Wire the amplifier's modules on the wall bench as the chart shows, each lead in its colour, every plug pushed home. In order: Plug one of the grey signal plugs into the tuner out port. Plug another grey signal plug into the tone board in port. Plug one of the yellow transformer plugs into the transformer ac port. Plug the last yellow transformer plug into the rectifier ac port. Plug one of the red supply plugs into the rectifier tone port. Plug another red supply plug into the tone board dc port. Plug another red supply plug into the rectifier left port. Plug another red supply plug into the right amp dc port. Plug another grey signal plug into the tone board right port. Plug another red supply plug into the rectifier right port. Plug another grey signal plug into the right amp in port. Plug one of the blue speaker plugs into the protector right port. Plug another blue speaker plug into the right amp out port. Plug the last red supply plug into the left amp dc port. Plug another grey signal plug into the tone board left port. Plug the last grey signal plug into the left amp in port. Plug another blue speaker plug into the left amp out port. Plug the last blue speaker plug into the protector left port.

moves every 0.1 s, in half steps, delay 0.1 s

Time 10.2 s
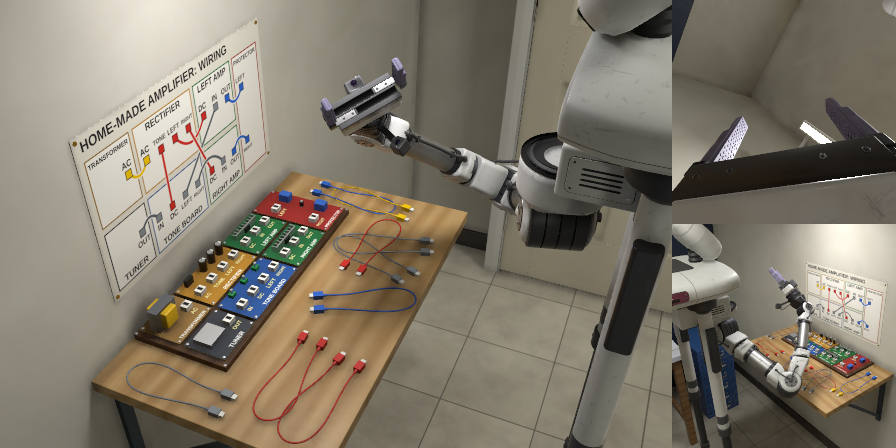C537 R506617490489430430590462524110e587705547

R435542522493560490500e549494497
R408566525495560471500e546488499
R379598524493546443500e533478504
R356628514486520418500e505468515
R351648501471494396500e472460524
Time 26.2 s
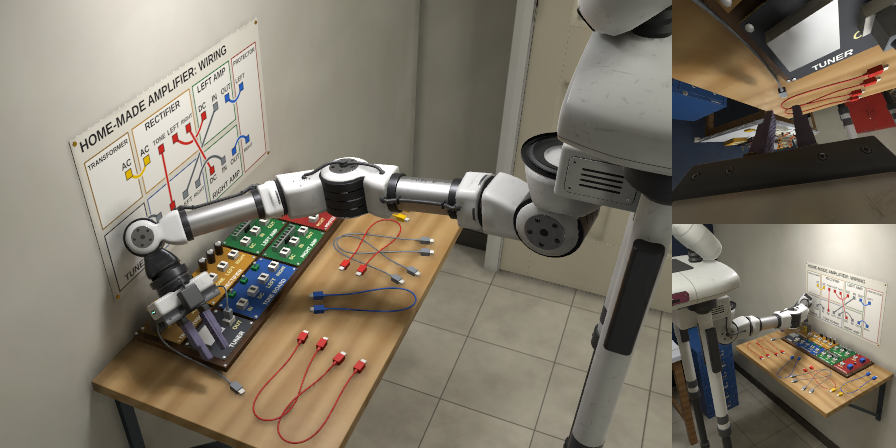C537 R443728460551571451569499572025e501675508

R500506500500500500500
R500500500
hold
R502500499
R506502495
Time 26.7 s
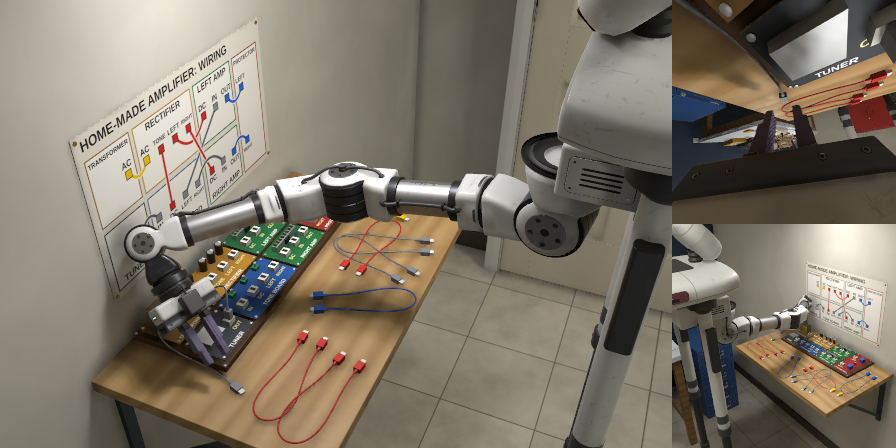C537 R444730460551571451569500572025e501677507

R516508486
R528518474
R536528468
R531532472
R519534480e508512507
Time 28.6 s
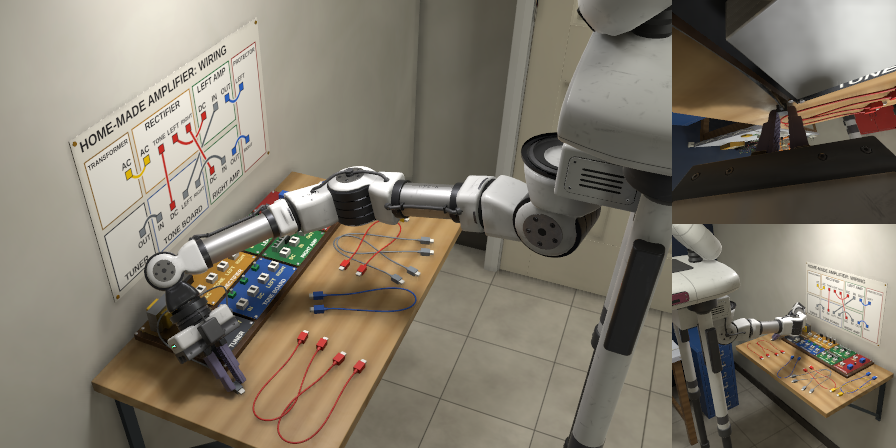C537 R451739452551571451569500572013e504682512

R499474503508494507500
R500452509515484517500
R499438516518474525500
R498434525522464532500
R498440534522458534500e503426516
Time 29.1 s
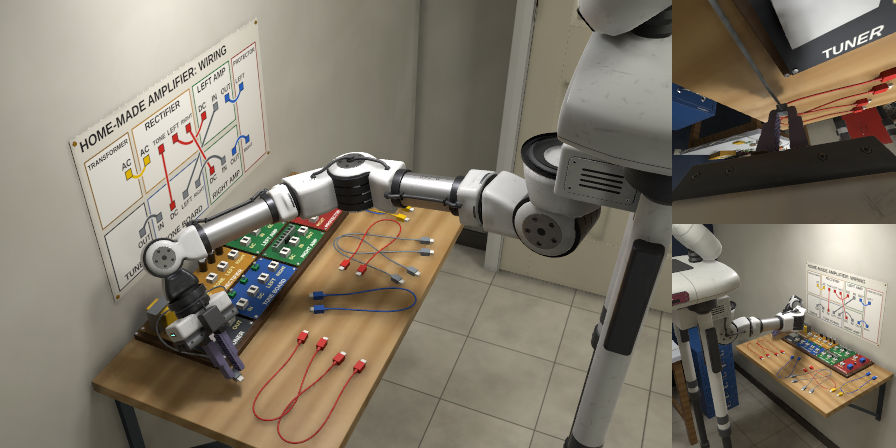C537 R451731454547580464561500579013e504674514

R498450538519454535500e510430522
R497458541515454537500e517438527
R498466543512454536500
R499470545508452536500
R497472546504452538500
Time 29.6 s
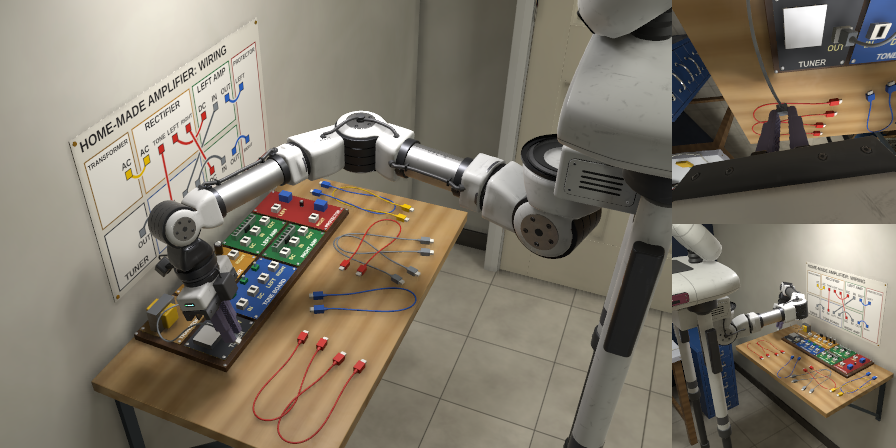C537 R451719464527596493525500597013e508658521

R498474547503452539500
R498478547498452538500e559484561
R498480547495452537500
R499482549492452535500
R499484549487452535500
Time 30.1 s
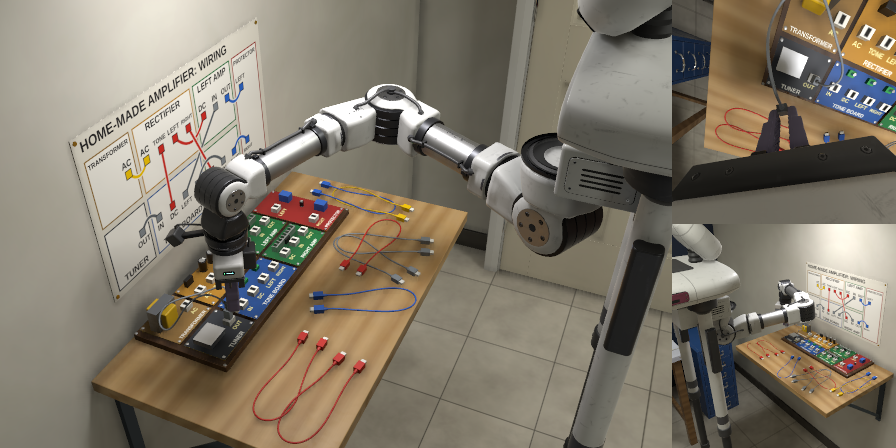C537 R450712476494600499482500598013e522653536

R499486549485452534500
R496486548483452534500e586546552
R496484548479450532500e587556545
R497486550476450529500e577568532
R497492550473450528500e564582519
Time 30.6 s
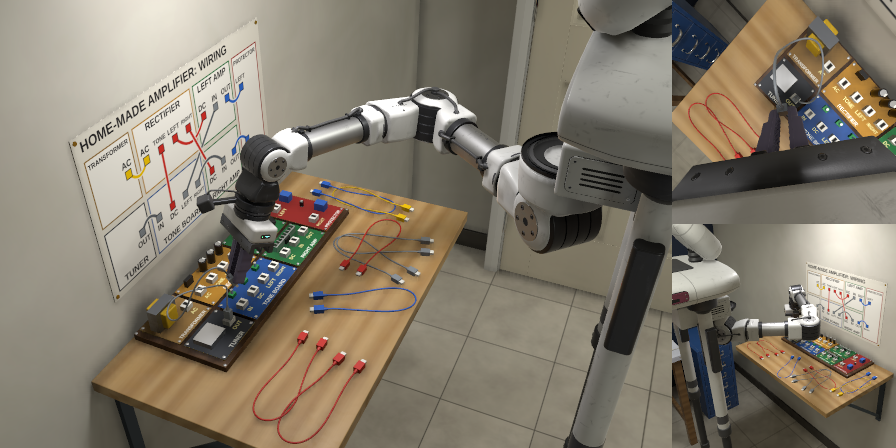C537 R450708489469592477441501581013e543664550

R496504548472452526500e550584508
R498536543471456522500
R498566534473462517500
R499582521479474512500
R500580509486484509500e509562481
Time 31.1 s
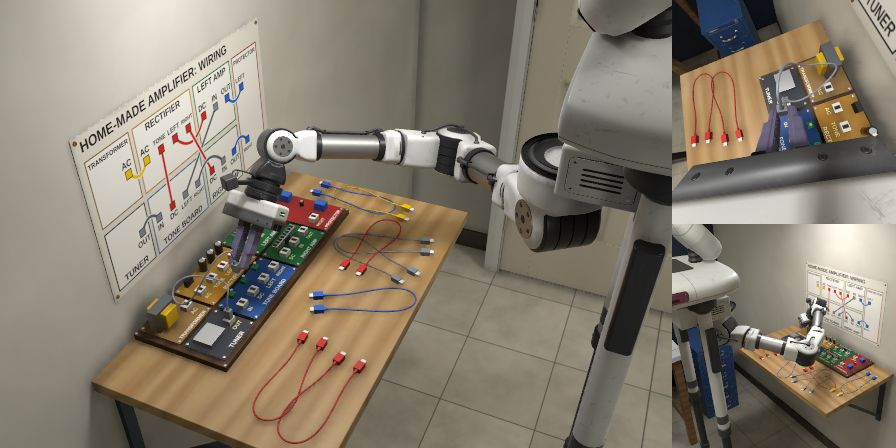C537 R449714500468575442414502551013e555687551

R502560504494492505500
R501538502
R500518500
R500506500500500500500
R500500500
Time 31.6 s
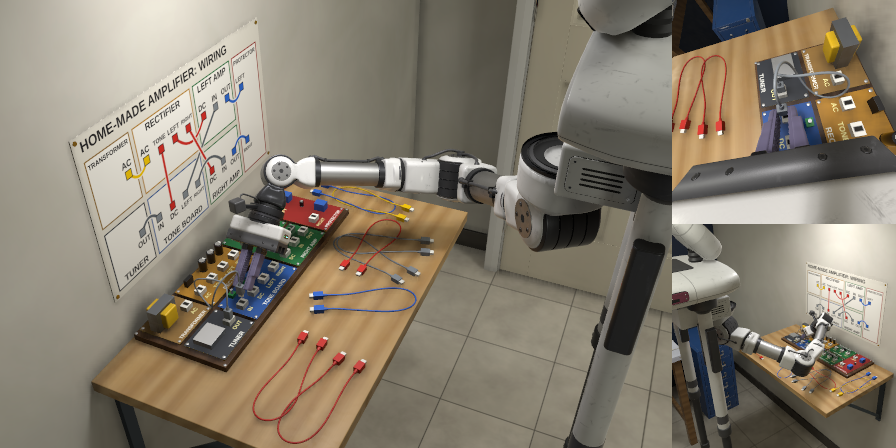C537 R449727502469569435410501544013e557697548

hold
hold
R499506498
R499512498500498500500
R499514498
R500512500
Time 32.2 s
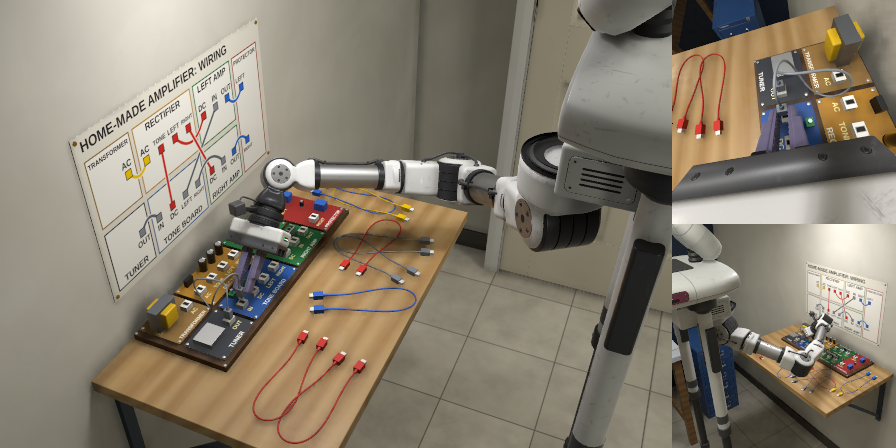C537 R449729501470569435410501543013e556698547

R500512500
R498514501
R498514501
R499514498
R499514498
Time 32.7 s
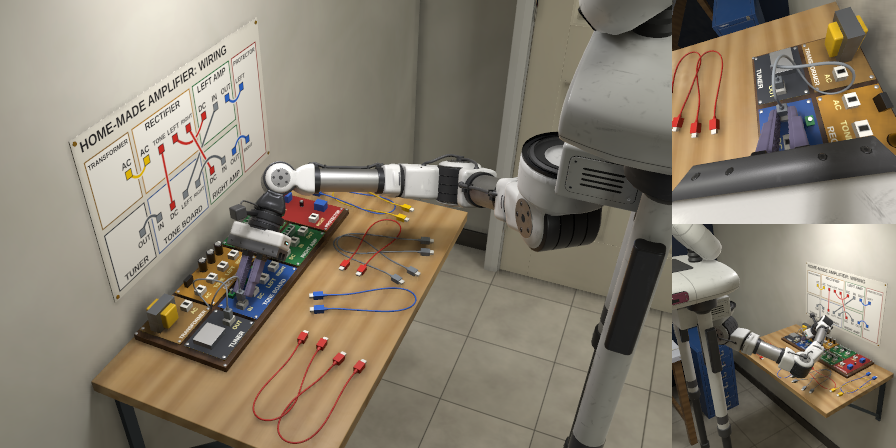C537 R449731502469569434410501543013e556699547

R499514498
R499512498502500499500
hold
hold
R499516498
R499522498
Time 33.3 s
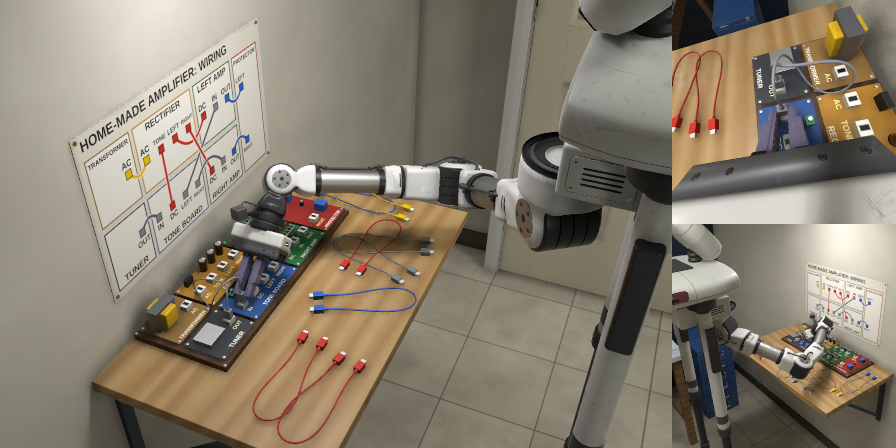C537 R449731502469568434410501543013e557700546

R499526498
R499522498
R499524498
hold
hold
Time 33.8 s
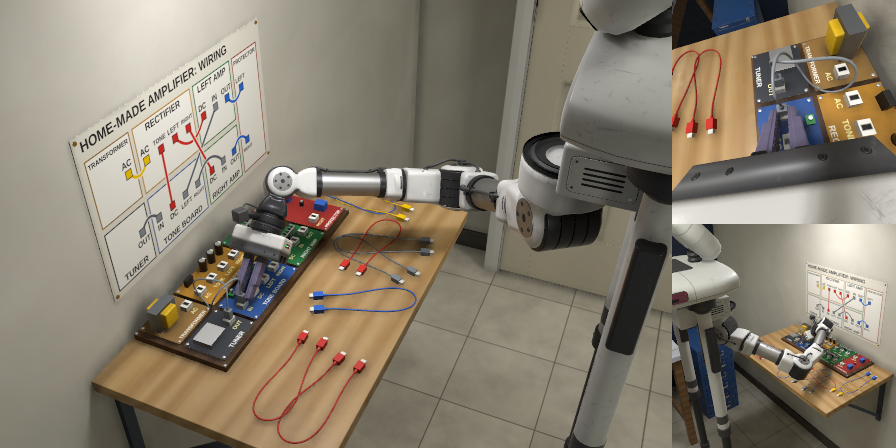C537 R450733501468568433410500543013e557702546

R499514498e495490504
R499504498505500496512
R499502498
hold
hold
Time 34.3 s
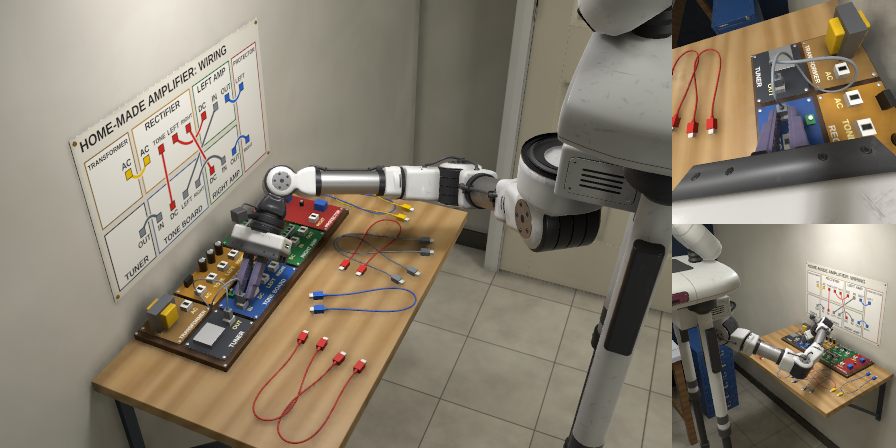C537 R449733501469569434410501543017e557700547

R501498502
R503488505502498499500
R506472513505498497500
R515446528513494494500
R525426544521490492500e495424527
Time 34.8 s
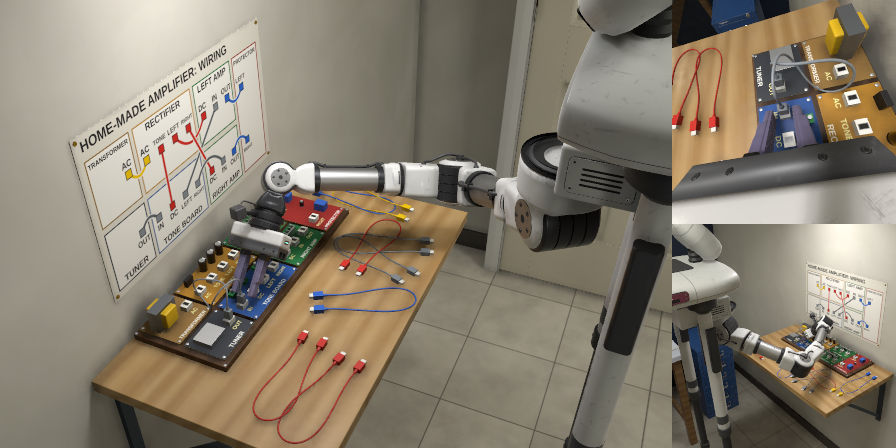C537 R450730502471570435409501542025e557698547

R536418563531480490500e491402528
R543424577538472487500e489398523
R547442586542466487500e485404516
R549464590546462490500e494414511
R551484591548460493500e511430510
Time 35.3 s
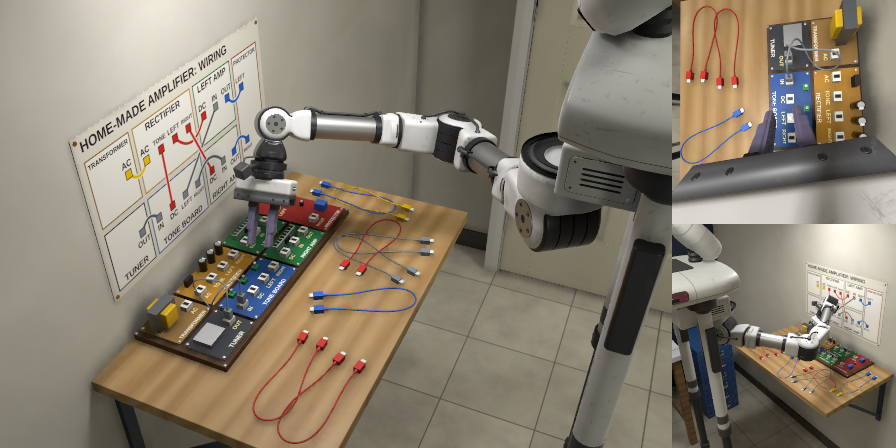C537 R459712519488588454403500525025e555675553

R556496591548460495500e524444513
R559504589548458499500e539456513
R562508590547458502500e557462513
R563510592547458507500e575470514
R565512591546458509500e587482512
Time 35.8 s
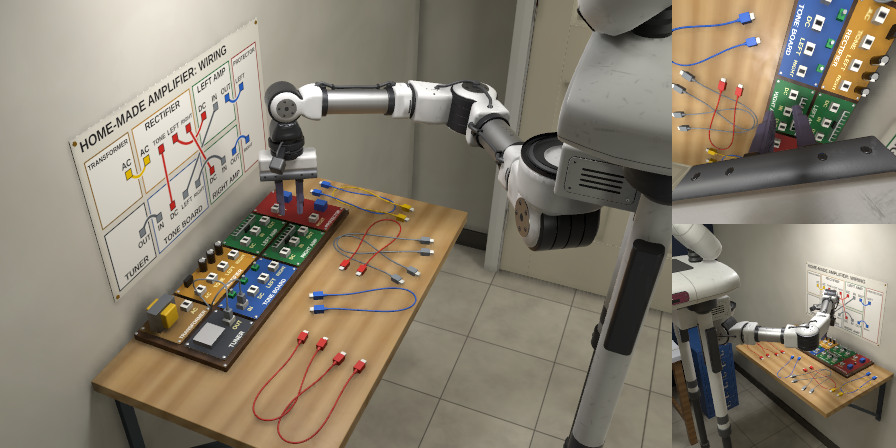C537 R474710542500600493401499488025e563661556

R564512594544458515500e601488508
R562516595542458518500e614498502
R561518597541458521500e625512494
R556518600540458523500e632522485
R548524603537458527500
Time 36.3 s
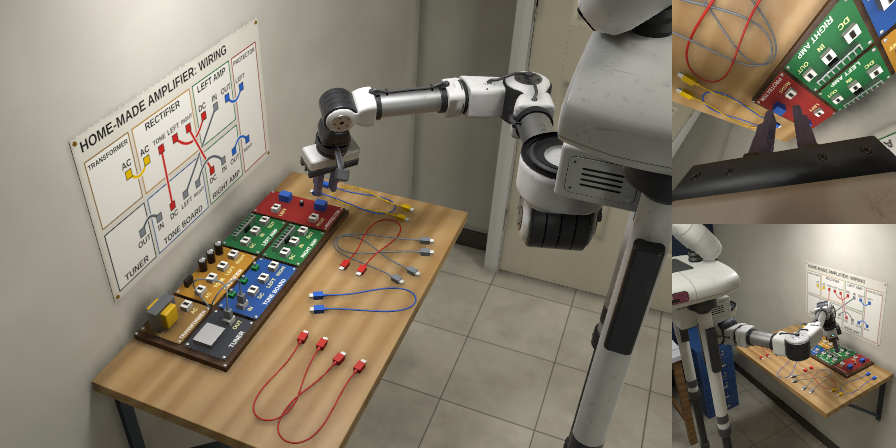C537 R490714567483594529413499451025e590660558

R539530607533458529500
R525532610532458531500
R512538607529462533500
R500542595524466533500
R492544581521472530500e522550481
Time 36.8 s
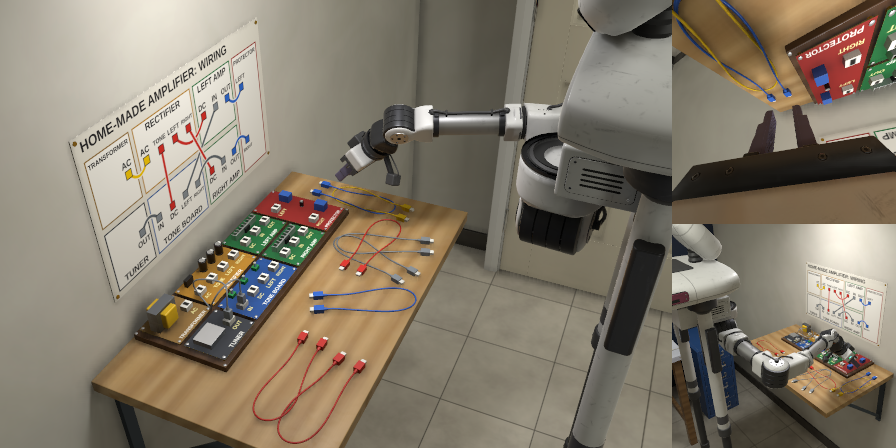C537 R499722594447574542437499422025e618673550

R490538553515482524500e507530490
R490528527509490515500e500518496
R493516508504496509500e499510498
R497506504e500502500
hold
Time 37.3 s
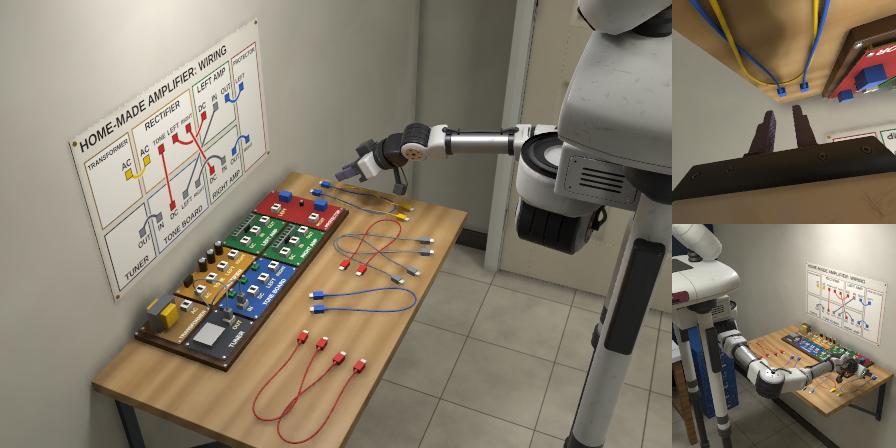C537 R498730606429558540450499413025e620681547

R500500500
R498500501
R491504504
R481508511e475488514
R465518521e458478524
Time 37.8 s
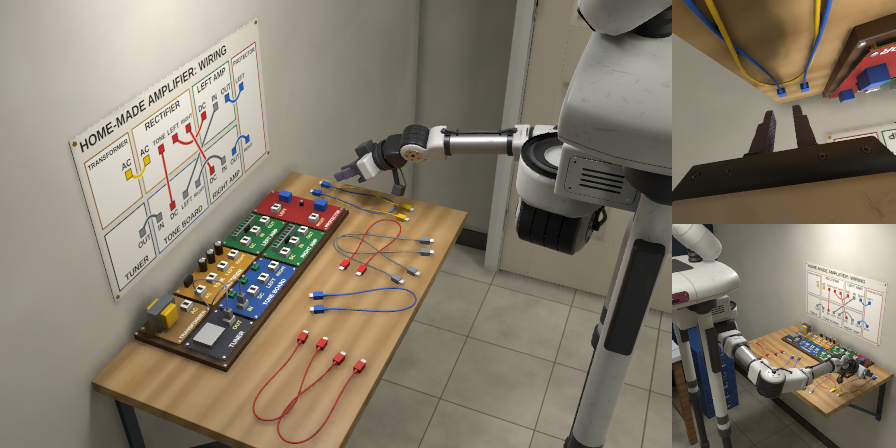C537 R496731607429558540450499413025e620681547

R455526527499500498500e446488525
R462534522
R475532516
R488526508
R495518504
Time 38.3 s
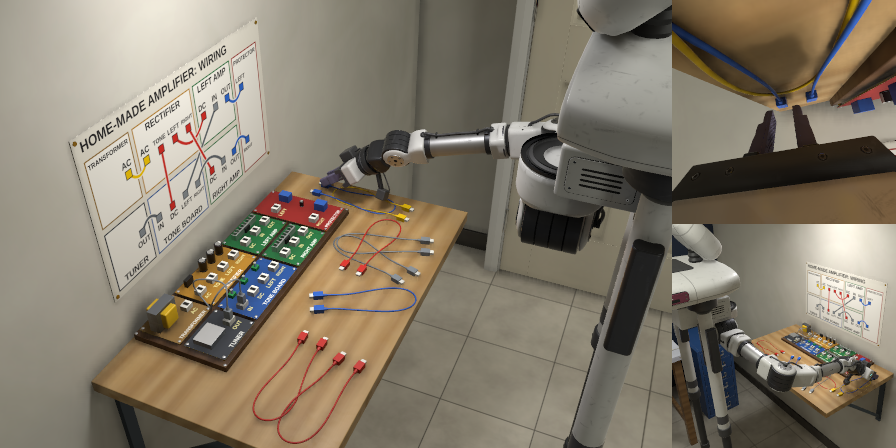C537 R488738612429558540450499413025e609680552

R498510501
hold
hold
R500500500500500500475
hold
R500500500
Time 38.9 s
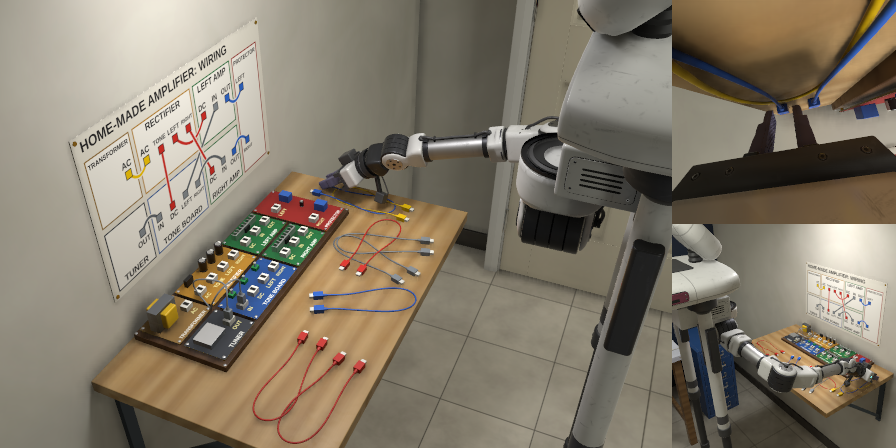C537 R487739612429558540450499413025e608681552

hold
hold
hold
hold
hold
R502488499
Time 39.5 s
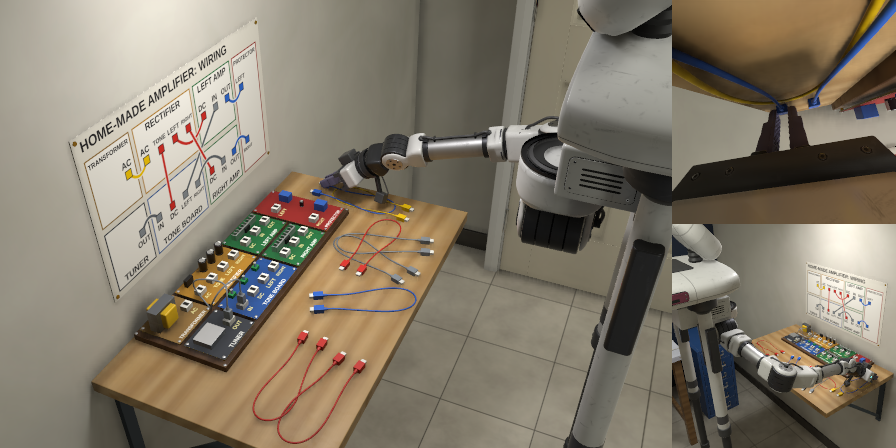C537 R488739612429558540450499413013e608681552

R505476496500502500500
R519462484500510500500
R537460471499518498500
R562476458499528498500
R571500449497530499500
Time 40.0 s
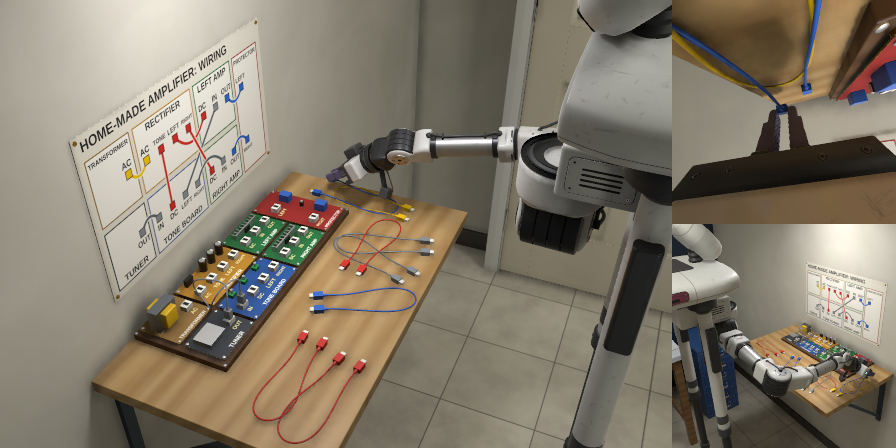C537 R493732608434559546442499418013e613682550

R557522458497526499500
R535536475499516498500
R515536489
R505526497500502500500
R502514499
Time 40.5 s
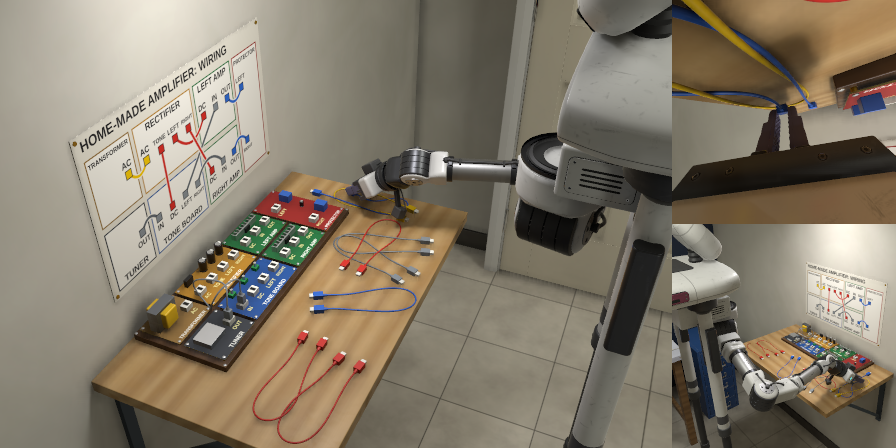C537 R504738601442560556430499428013e623695541

hold
hold
hold
R500500500500500500512
hold
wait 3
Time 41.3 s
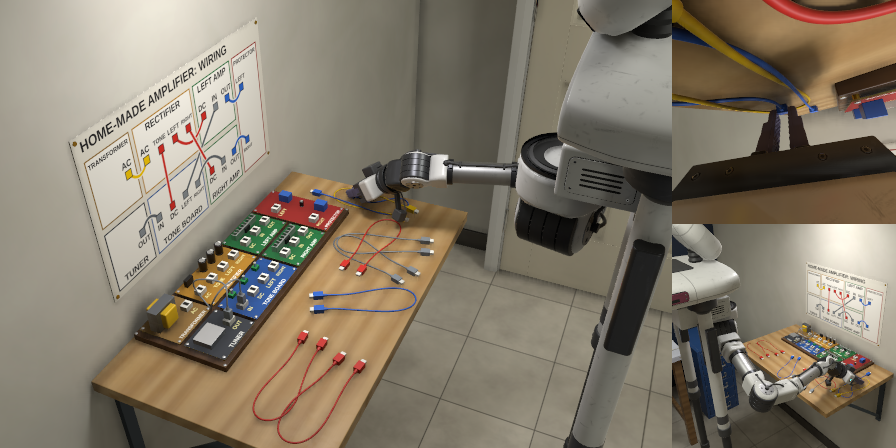C537 R504739600442560555430499428017e623696541

hold
R500492500500504500500e496508497
R500480500500510500500
R502460499499522498500
R505442496499536498500
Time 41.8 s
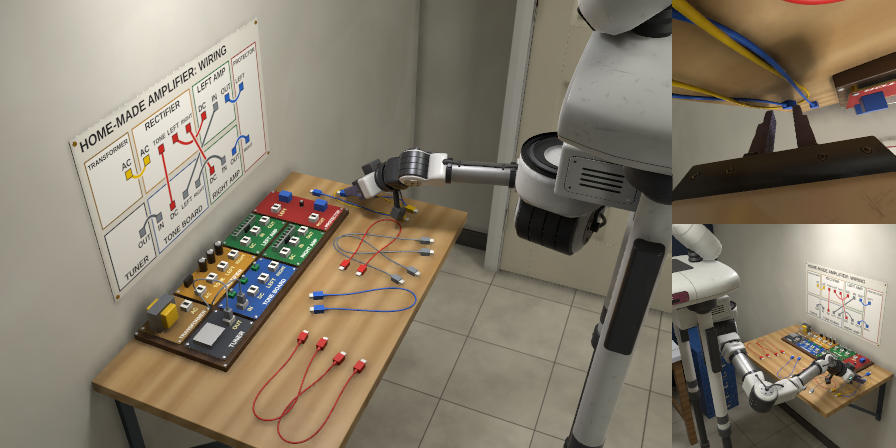C537 R504737601445560558427499432025e623697540

R509432496499550498500
R511432495500560500500
R514438496500564500500
R515448495500564500500
R515456495499564498500
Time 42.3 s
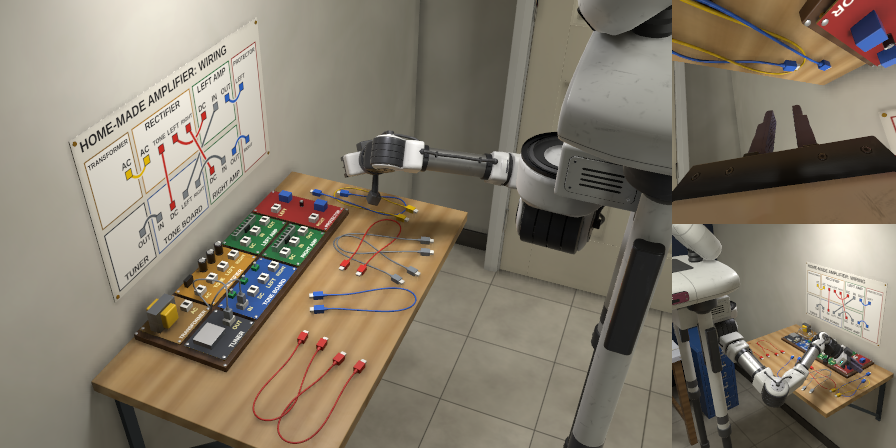C537 R507720599478561576404499473025e610698546

R515462495499564498500
R514472493499558498500
R513482494500546500500
R510490498500536500500
R505492497500530500500e468450522
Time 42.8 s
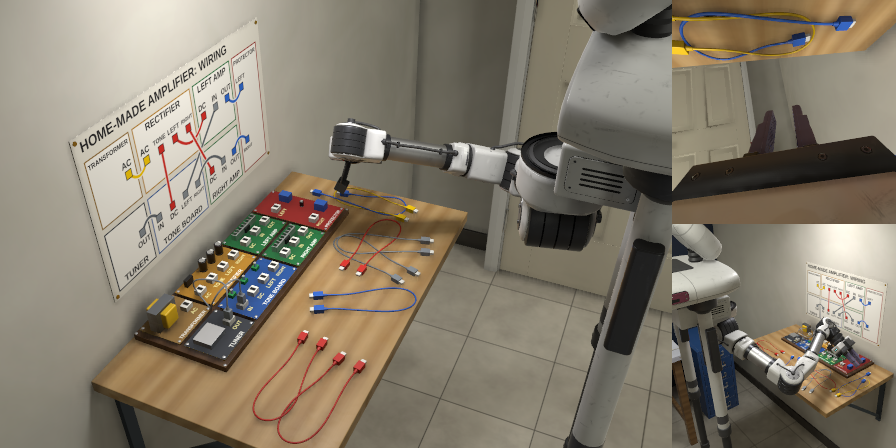C537 R510713598516561577402499521025e590696551

R507494497497534499500e470374540
R514494496497544499500e461332540
R518494496498554501500e442342523
R517498494498560501500
R519502493498562501500e422404494
